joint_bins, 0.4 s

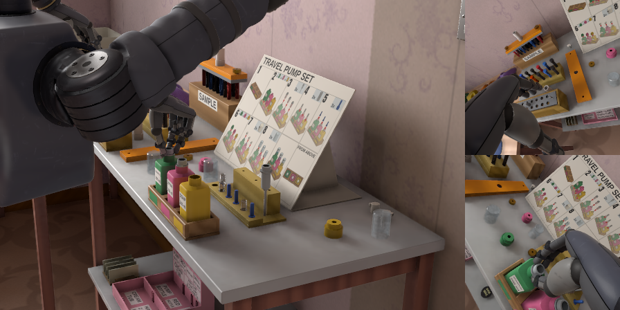R joints 116 6 -117 127 -122 69 -59, 396 50 946, 3 3 -100, 98 19 3, 14, tips 15 30 124, 24 59 126, 6 61 126, -10 42 58, -22 41 52. L joints 0 73 35 130 78 -96 29, 397 395 1080, 0 0 -100, -100 0 0, 96, tips 15 12 123, 21 -106 124, 4 -106 125, -13 -107 122, -28 -104 102. Torso joints 669. Base. Camera -428 -1013 1413, 65 68 -34, 73 -68 1

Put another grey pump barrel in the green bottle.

128 128 128 128 128 128 128 90 128 122 128 128 138 127 128 134 128 128 126 130 128 128 129 128 128 128 128 128 128 128 255 128 128 128 128 128 128 128 128 128 128 128 128 128 128 128 128 128 128 128
